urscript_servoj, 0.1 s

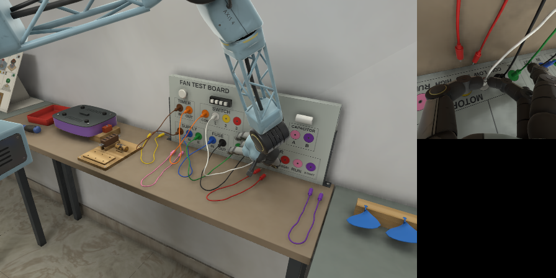R joints 52 67 10 87 -95 -33 -25, 765 -450 61, 70 20 -68, 5 94 33, 6, tips 0 -18 158, 30 95 176, 0 12 162, -30 95 176. Torso joints 644. Camera -172 -590 601, 84 29 -45, 34 -94 2
servoj([0.9022, 1.1691, 0.1723, 1.5227, -1.6625, -0.5760, -0.4442])
rq_move(244)
set_thumb([0.000, -0.018, 0.158])
set_index([0.030, 0.095, 0.176])
set_middle([0.000, 0.012, 0.162])
set_ring([-0.030, 0.095, 0.176])
set_torso([0.644])

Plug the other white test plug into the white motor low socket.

servoj([0.9014, 1.1782, 0.1627, 1.5160, -1.6897, -0.5984, -0.4438])
rq_move(232)
set_thumb([0.000, -0.023, 0.158])
set_index([0.030, 0.098, 0.175])
set_middle([0.000, 0.017, 0.162])
set_ring([-0.030, 0.098, 0.175])
